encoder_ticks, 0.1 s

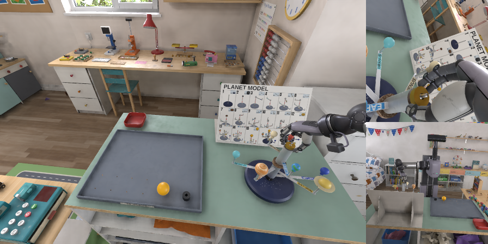R joints 120 96 77 96 -77 -73 -23, 435 -418 1029, -1 -1 -100, 91 41 -1, 29, tips 15 19 104, 21 59 105, 4 61 105, -9 35 48. Torso joints 757. Base. Head -8 41. Camera 133 -15 1438, 75 -10 -65, -14 -99 0
3410,3135,2922,3142,1170,1215,1784,29,15,19,104,21,59,105,4,61,105,-9,35,48,757,0,0,2048,1957,2513

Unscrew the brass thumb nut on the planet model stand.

3401,3168,2942,3293,896,1214,2286,31,15,17,104,21,61,105,5,61,105,-9,35,50,757,0,0,2048,1957,2513
